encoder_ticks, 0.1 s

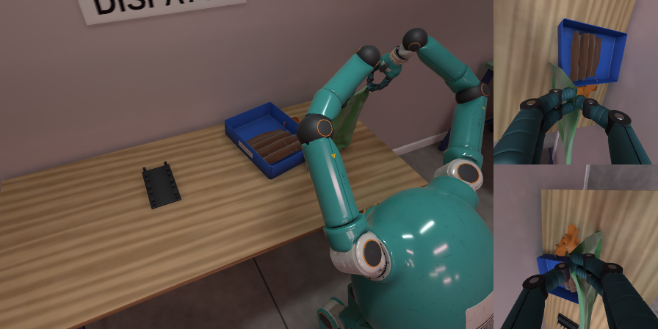R joints 131 86 -65 95 100 -104 -139, 520 -309 344, 41 0 -91, -91 -2 -41, 0, tips 0 -6 145, 12 0 145, -12 5 147. L joints 152 31 -81 68 -76 97 72, 514 -74 347, 41 1 -91, 91 2 41, 0, tips 0 7 144, 12 -8 145, -12 -8 145. Torso joints 410. Base. Camera -80 674 977, 57 -39 -72, -55 -84 1
3543,3022,1313,3133,3181,870,468,0,0,-6,145,12,0,145,-12,5,147,3773,2399,1129,2824,1183,3147,2865,0,0,7,144,12,-8,145,-12,-8,145,410,0,0,2048

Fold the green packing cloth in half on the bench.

3530,3034,1314,3154,3191,874,477,0,0,1,142,12,-2,144,-12,-2,144,3765,2404,1132,2848,1189,3143,2884,0,0,3,142,12,-6,144,-12,-3,144,410,0,0,2048
